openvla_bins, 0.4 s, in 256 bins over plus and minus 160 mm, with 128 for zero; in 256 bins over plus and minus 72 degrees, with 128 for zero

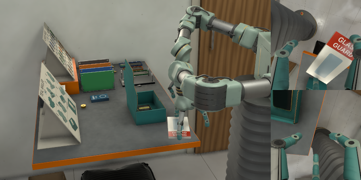R 233 22 1747, 13 83 54, 99 -9 -10, 84, tips 0 -51 147, 43 25 146, -43 25 147. L 221 144 1473, 22 90 39, -52 44 -73, 142, tips 0 98 137, 56 -32 151, -85 -49 136. Base. Camera 887, -3 -91 -40

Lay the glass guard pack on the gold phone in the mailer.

127 128 127 128 128 128 152 128 128 128 128 128 128 128 128 128 127 129 128 128 128 128 255 128 128 128 128 128 128 128 128 128 142 47 135
